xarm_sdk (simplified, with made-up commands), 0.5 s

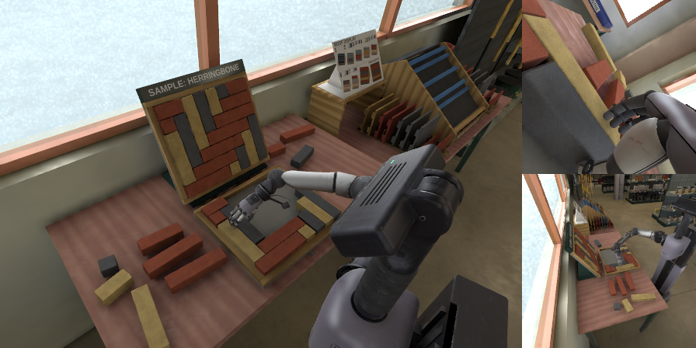R 502 -233 856, 23 26 -94, 24 92 31, 55, tips 12 5 105, 18 73 106, 3 73 106, -11 73 102. Base. Camera 100 357 1720, 37 -65 -66, -84 -54 6
arm.set_servo_cartesian([501.8, -233.4, 855.5, 161.7, 8.5, 162.4])
arm.set_gripper_position(581)
arm.move_thumb(12.3, 5.0, 104.6)
arm.move_index(17.9, 72.8, 105.6)
arm.move_middle(3.4, 72.6, 105.5)
arm.move_ring(-10.7, 73.2, 102.2)
base.move(0.0, 0.0, 0.0)

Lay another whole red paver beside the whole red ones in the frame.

arm.set_servo_cartesian([500.6, -238.8, 888.0, 165.9, 8.4, 160.3])
arm.set_gripper_position(780)
arm.move_thumb(13.4, -3.6, 104.5)
arm.move_index(17.9, 82.7, 105.6)
arm.move_middle(3.4, 82.5, 105.5)
arm.move_ring(-10.6, 83.1, 102.2)
base.move(0.3, 0.1, 0.0)
